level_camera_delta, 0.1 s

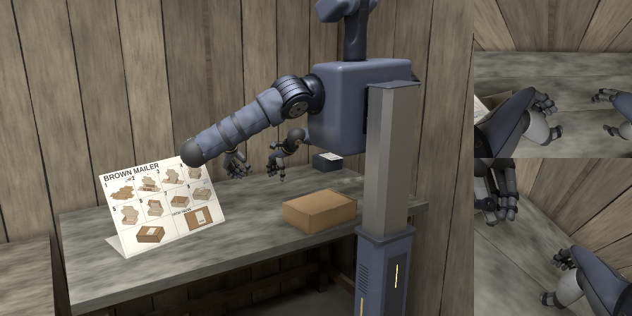R 144 601 1659, -3 100 0, -55 -1 84, 60, tips 15 10 124, 21 84 126, 4 85 125, -13 85 122, -28 87 109. L 14 549 1592, 64 77 6, 57 -42 -70, 28, tips 15 -26 124, 21 -68 125, 4 -69 125, -13 -69 122, -27 -71 109. Base. Camera 1522, -1 30 96, 100 4 0

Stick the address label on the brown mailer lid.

R487496513499500508501t500500500i501501500m500500500r500500500l500499500 L500500500t500500500i500500500m500500500r500500500l500500500 B500500500
